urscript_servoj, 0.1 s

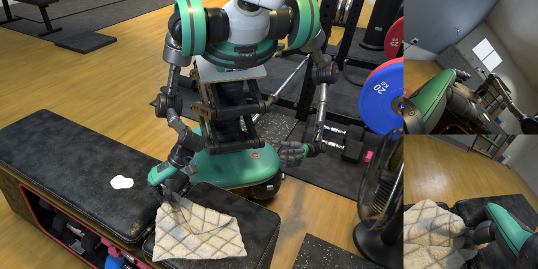R joints 26 15 -2 107 -22 -105 88, 510 -369 533, 8 2 -100, -3 -100 -3, 0, tips 16 35 125, 22 49 125, 3 46 124, -12 47 121, -28 49 109. L joints 15 40 -39 85 -8 62 113, 389 76 568, -21 -96 17, -95 16 -29, 96, tips 15 12 123, 21 -106 124, 4 -106 125, -13 -107 122, -28 -104 102. Torso joints 58. Camera 1169 -402 1268, -78 19 -59, 23 97 1
servoj([0.4471, 0.2560, -0.0276, 1.8666, -0.3800, -1.8288, 1.5416]) # right
rq_move(255) # right
set_thumb([0.016, 0.035, 0.125]) # right
set_index([0.022, 0.049, 0.125]) # right
set_middle([0.003, 0.046, 0.124]) # right
set_ring([-0.012, 0.047, 0.121]) # right
set_little([-0.028, 0.049, 0.109]) # right
servoj([0.2663, 0.6965, -0.6724, 1.4823, -0.1346, 1.0891, 1.9773]) # left
rq_move(0) # left
set_thumb([0.015, 0.012, 0.123]) # left
set_index([0.021, -0.106, 0.124]) # left
set_middle([0.004, -0.106, 0.125]) # left
set_ring([-0.013, -0.107, 0.122]) # left
set_little([-0.028, -0.104, 0.102]) # left
set_torso([0.058])

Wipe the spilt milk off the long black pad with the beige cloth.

servoj([0.3256, 0.2977, 0.0735, 2.0219, -0.3306, -1.8528, 1.4792]) # right
set_thumb([0.021, 0.080, 0.099]) # right
set_index([0.018, 0.024, 0.111]) # right
set_middle([0.006, 0.036, 0.118]) # right
set_ring([-0.012, 0.047, 0.122]) # right
